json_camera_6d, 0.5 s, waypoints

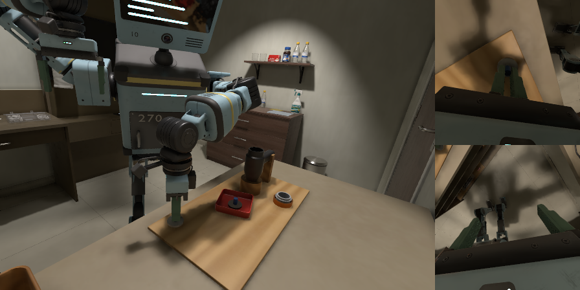R -374 -150 550, -9 94 32, -93 4 -37, 110. L -105 173 526, -8 94 32, -21 -33 92, 12. Base. Camera 375, 9 -94 -32
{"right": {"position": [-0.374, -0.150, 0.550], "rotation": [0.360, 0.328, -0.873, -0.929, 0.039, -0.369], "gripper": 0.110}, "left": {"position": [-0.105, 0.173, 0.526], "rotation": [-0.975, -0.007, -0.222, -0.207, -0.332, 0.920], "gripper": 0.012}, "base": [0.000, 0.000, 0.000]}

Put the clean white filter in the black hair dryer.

{"right": {"position": [-0.374, -0.150, 0.550], "rotation": [0.360, 0.328, -0.873, -0.929, 0.039, -0.369], "gripper": 0.110}, "left": {"position": [-0.065, 0.095, 0.531], "rotation": [-0.975, -0.007, -0.222, -0.208, -0.332, 0.920], "gripper": 0.007}, "base": [0.000, 0.000, 0.000]}
